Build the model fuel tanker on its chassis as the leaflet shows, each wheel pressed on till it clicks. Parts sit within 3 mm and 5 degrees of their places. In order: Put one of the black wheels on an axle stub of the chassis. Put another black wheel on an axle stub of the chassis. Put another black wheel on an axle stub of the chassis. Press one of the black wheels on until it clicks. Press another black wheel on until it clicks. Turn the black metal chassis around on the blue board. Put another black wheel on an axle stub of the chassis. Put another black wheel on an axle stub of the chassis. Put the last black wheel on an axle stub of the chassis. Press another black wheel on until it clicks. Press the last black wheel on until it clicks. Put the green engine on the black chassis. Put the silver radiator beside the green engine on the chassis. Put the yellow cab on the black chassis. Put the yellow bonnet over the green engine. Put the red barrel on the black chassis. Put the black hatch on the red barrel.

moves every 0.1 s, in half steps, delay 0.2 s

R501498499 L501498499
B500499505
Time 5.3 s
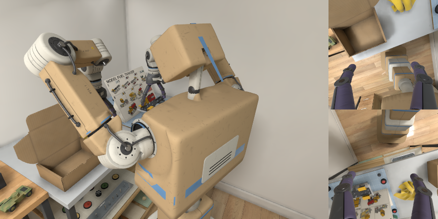C526 R483606489500600500426500432126t500426646i500574647e540529487 L428605430500600500574500568126t500575646i500426647e425527374

B499496518
R504498499 B499492535
B498489549
B498486559
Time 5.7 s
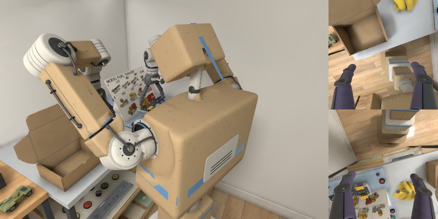C526 R481606488500600500429500430126t500426646i500574647e538529487 L428605427500600500571500570126t500575646i500426647e426527372

B498485564
B498486562
B498487556
B498490543
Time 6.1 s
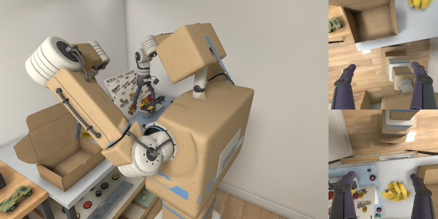C526 R470606482500600500443500418126t500426646i500574647e527529492 L428605413500600500557500582126t500575646i500426647e436527360

B499494528
hold
L502498499
hold
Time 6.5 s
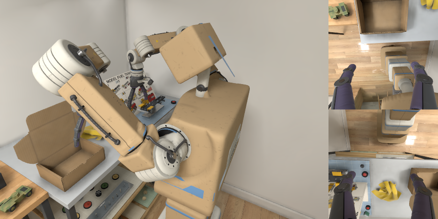C526 R464606477500600500452500412126t500426646i500574647e517529494 L430605404500600500547500588126t500575646i500426647e445527350

hold
R503506505501502502500t500506500i500493500 B500500500
R500516513504506503500t500512500i500488500
R496524522506508503500t500511500i500489500
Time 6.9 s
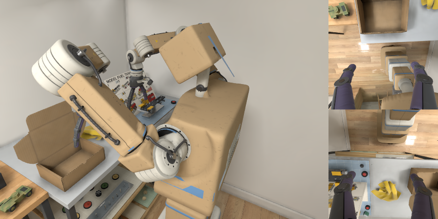C526 R463607478500600500452500412126t500426646i500573647e517529494 L430605404500600500548500588126t500575646i500426647e445527350

R495532530506512504500t500509499i500490499
R495536534507514505500t500507500i500489500
R494540537508514507500t500506500i500489500
R494542537508514507500t500506500i500488500
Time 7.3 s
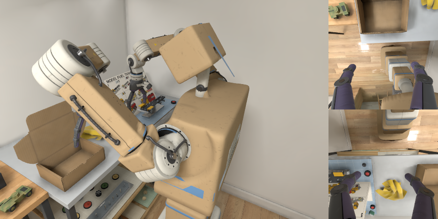C526 R462613483498600504446502416101t500440646i500558647e516532497 L430605404500600500548500588126t500575646i500426647e445527350

R494542537508514507500t500506500i500489500
R492542538508514507500t500507500i500489500
R493540535506514508500t500508500i500495500
R493540535507514510500t500508500i500495500
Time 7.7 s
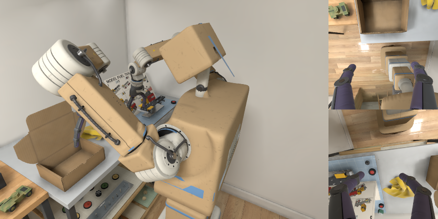C526 R460623492494599511437505422080t500448646i500544647e514537502 L430605404500600500548500588126t500575646i500426647e445527350

R494540537507514510500t500508500i500496500
R494542537506514508500t500508500i500496500e489524510
R493542535508512507500t500501500i500493499
R493540535509512509500t500510498i500481496
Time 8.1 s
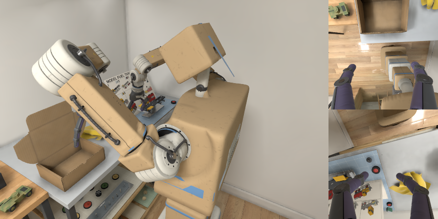C526 R458633500490598516429504430064t500458646i500538647e513543506 L430605404500600500548500588126t500575646i500426647e445527350

R492540536507514510500t500504499i500495499e490538521
R494540537505514509500t500501500i500506501e490546525
R494542537507514510500
R493538535507512510500
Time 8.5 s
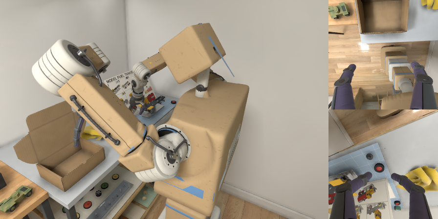C526 R455642508486596522422503438045t500465645i500527645e511549509 L430605404500600500548500588126t500575646i500426647e445527350

R495534530506510508500
R496524522504510507500
R498516514503506505500
R499508507
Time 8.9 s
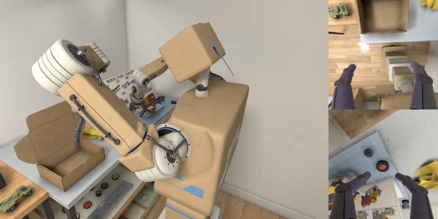C526 R453651516483595528416501445057t500463646i500536647e509556512 L430605404500600500548500588126t500575646i500426647e445527350

hold
hold
hold
hold
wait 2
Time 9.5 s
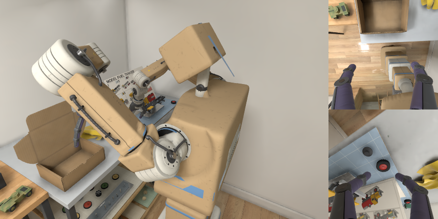C526 R453653517482594529415500447057t500463646i500536647e509558513 L430605404500600500548500588126t500575646i500426647e445527350

hold
hold
R504494498
hold
R504496498
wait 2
R502508499500502500500
R501520502
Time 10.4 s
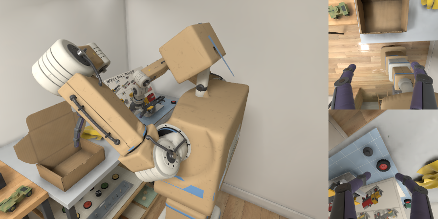C526 R453652517482594529415500447057t500463646i500536647e509558513 L430605404500600500548500588126t500575646i500426647e445527350

R497530504e493538508
R497532504e495546512
R498530505e495540507
R499526503e496534505
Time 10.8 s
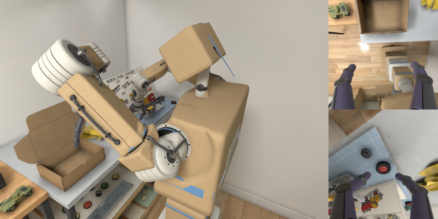C526 R453657518482594529415500447057t500463646i500536647e508562514 L430605404500600500548500588126t500575646i500426647e445527350

R500518500e497526504
R502512499501500502500e497510499
R503506501e496506497
hold
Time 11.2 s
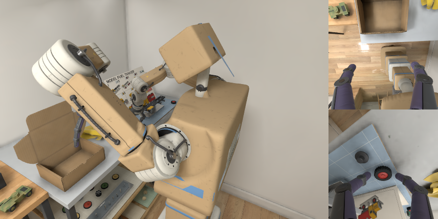C526 R452663519482594529415500447057t500463646i500536647e507569515 L430605404500600500548500588126t500575646i500426647e445527350

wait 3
Rt500505500
hold
hold
Rt500505500
Rt500505500
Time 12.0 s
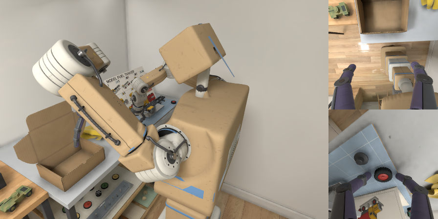C526 R452664519482594529415500448056t500465646i500537646e507570515 L430605404500600500548500588126t500575646i500426647e446527350

hold
Rt500505500
Rt500505500
Rt500505500
Rt500504499i500495499
Rt500506499i500490499
Ri500491499
Rt500505499
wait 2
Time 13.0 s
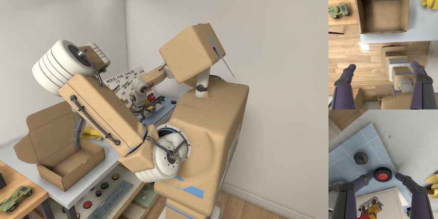C526 R452664519482594529415500447050t500469646i500536646e507570515 L430605404500600500548500588126t500575646i500426647e446527350

hold
R504498500t500501500i500494499
Rt500496500i500497500
R504496498t500492500i500501500
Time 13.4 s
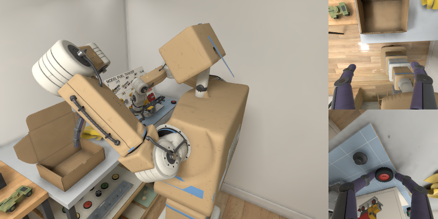C526 R452664519482594529415500447046t500472645i500535646e507570515 L430605404500600500548500588126t500575646i500426647e446527350

R504494498t500491501
R504494498i500502501
R503494496i500501500
hold
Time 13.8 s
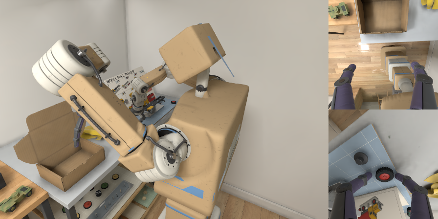C526 R452663519482594529415500448053t500465646i500535646e507569515 L430605404500600500548500588126t500575646i500426647e446527350

hold
hold
R501498497
R498498496500498500500
R498498496
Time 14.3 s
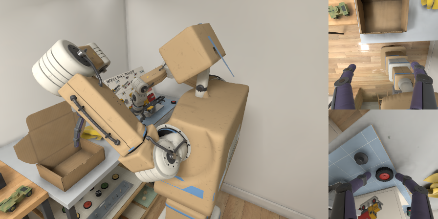C526 R452663519482594529415500448056t500463646i500536646e507569515 L430605404500600500548500588126t500575646i500426647e446527350

R498498496
hold
hold
R502498499
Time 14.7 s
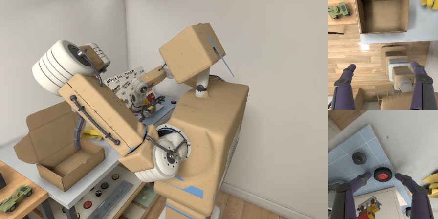C526 R451663518482594529415500447056t500463646i500536646e507569515 L430605404500600500548500588126t500575646i500426647e446527350

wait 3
Rt500505500i500495500
hold
Rt500505500i500495500
Rt500505500i500495500
Rt500505500i500495500
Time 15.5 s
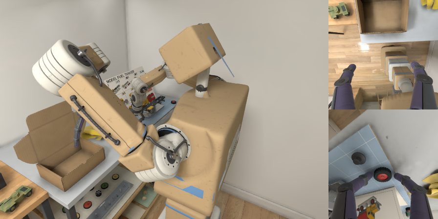C526 R451663518482594529415500447048t500467646i500533646e507570515 L430605404500600500548500588126t500575646i500426647e446527350

Rt500506500i500495500
Rt500502500i500499500
Rt500506498i500491498
Rt500512496i500482495
Rt500517494i500475491
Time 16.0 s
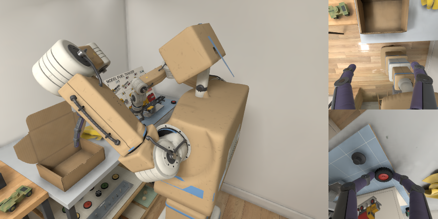C526 R451663518482594529415500447040t500472647i500529647e507570515 L430605404500600500548500588126t500575646i500426647e446527350

hold
Rt500517495i500475492
hold
hold
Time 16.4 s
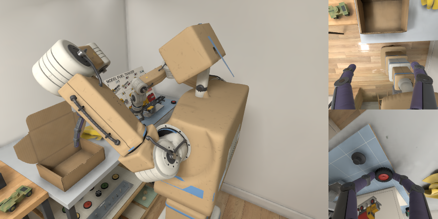C526 R451663518482594529415500447037t500474646i500528646e507570515 L430605404500600500548500588126t500575646i500426647e446527350

R502486499
R502476499
R504470498
R504466498
R502468499
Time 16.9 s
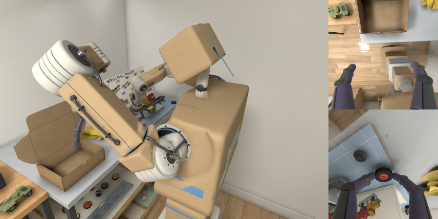C526 R451660518482594529415500447037t500474646i500528646e507568515 L430605404500600500548500588126t500575646i500426647e446527350

R502474499499500498500
R502484499
hold
hold
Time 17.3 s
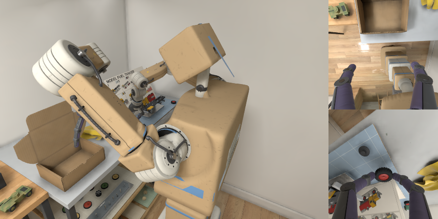C526 R451655518482594529415500447037t500474646i500528646e508565515 L430605404500600500548500588126t500575646i500426647e446527350

hold
R504490498e499504503 L502490499e494498505
R504476498e502504508 L502476499e489488506
R502460499e503498510 L504462498e487478505
R502450499e501488506 L504450498e489470505
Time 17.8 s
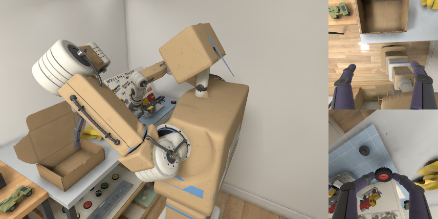C526 R451654518482594529415500447037t500474646i500528646e508564515 L430604404500600500548500588126t500575646i500426647e445527350

R502446499e500480504 L504446498e495466507
R504452498e501480502 L502452499e495466507
R504456498e498478501 L501456497e493468508
R501454497e497476499 L502454499e493468508
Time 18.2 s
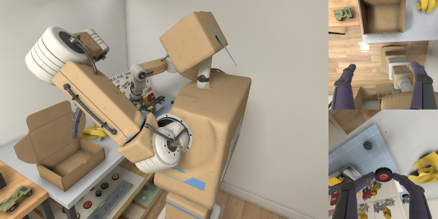C526 R451644518482594528415500447037t500474646i500528646e509561517 L430594404500600500547500588126t500575646i500426647e444520350

R501458497e497476499 L504458498e492470506
R502458499e497476499 L504460498e492468506
R504458498e499474498 L503458496e492468506
R504456498e499468498 L502456499e495466507
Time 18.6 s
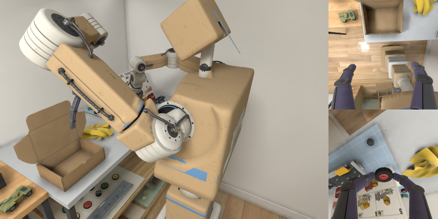C526 R451634518482594529415500447037t500474646i500528646e510556518 L430585404500600500548500588126t500575646i500426647e442512351

R504464498e498468496 L502466499e494468505
R504478498e496478497 L504480498e494476505
L504492498
hold
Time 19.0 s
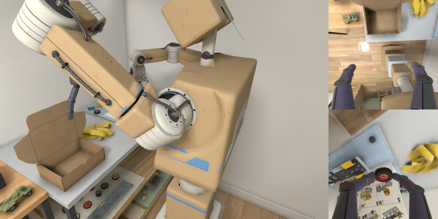C526 R451627518482594529415500447037t500474646i500528646e510549518 L430577404501600500547500588126t500575646i500426647e441505351

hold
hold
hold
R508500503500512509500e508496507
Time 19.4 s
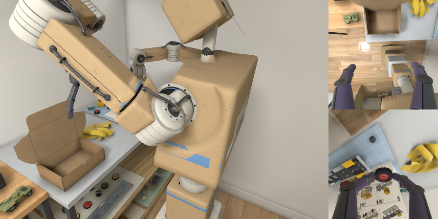C526 R451626518482594529415500447037t500474646i500528646e510548518 L430576404501600500547500588126t500575646i500426647e440504351

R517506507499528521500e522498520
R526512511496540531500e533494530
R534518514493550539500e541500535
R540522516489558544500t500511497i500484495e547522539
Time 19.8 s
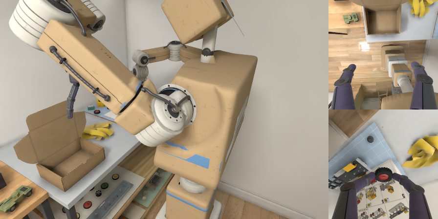C526 R453627519477592531409491459033t500476645i500526646e512548520 L430576404501600500548500588126t500575646i500426647e441504351

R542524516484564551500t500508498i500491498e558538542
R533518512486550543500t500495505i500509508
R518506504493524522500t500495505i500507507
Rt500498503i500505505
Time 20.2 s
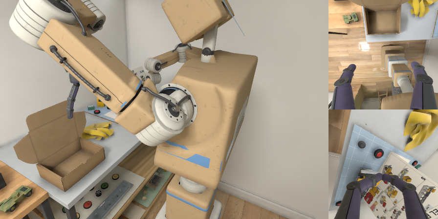C526 R461632523461584537410457502000t500491642i500504640e523551529 L430576404501600500548500588126t500575646i500426647e440504351

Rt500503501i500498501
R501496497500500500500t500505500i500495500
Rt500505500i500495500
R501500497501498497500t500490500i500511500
